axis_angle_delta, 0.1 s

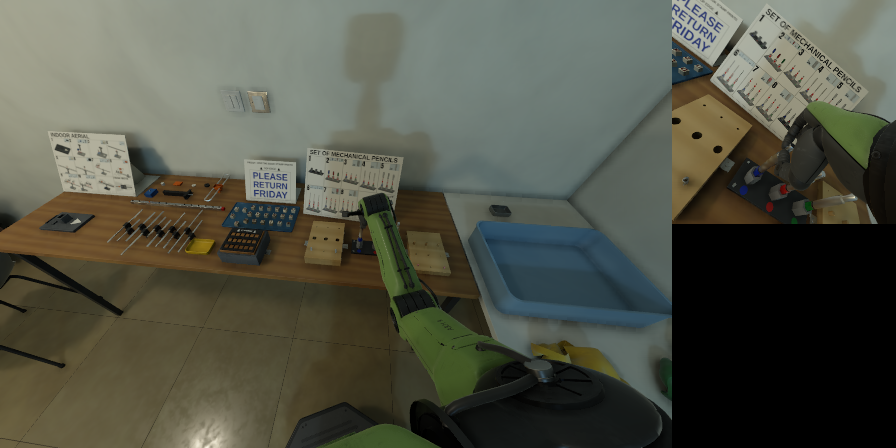R 664 -288 146, 8 -3 -100, 94 -33 9, 0, tips 18 36 106, 19 54 108, 6 45 63, -10 43 56. Base. Head -17 45. Camera 128 -24 737, 67 -20 -71, -29 -96 0

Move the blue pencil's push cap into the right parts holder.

position: 0.0 0.0 0.3; rotation: -0.36 0.04 -0.93 0.2; gripper: 0.0; thumb: 0.0 0.3 -0.1; index: 0.1 -0.5 -0.3; middle: 0.0 0.0 0.0; ring: 0.0 0.0 0.0
base: 0.0 0.0 0.0
